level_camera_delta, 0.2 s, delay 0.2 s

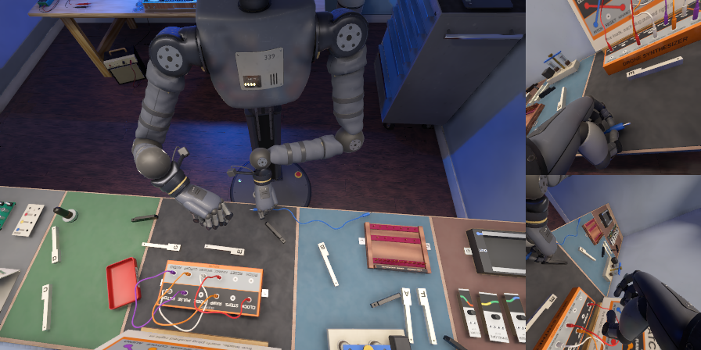R -173 662 201, 0 88 -48, 98 -9 -16, 15, tips 17 26 106, 17 68 108, 6 44 74, -10 40 66, -22 39 60. L -69 922 332, -14 99 -4, -24 1 97, 0, tips 18 -35 106, 19 -55 108, 7 -45 63, -10 -41 56, -22 -41 52. Base. Camera 944, -5 88 46, 100 6 0

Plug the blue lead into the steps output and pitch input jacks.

R500500500500500500499i500501500m500500500r500500500l500500500 L531443498500517496500t501494497i501506497m500500500r500498499l500500500 B500500500
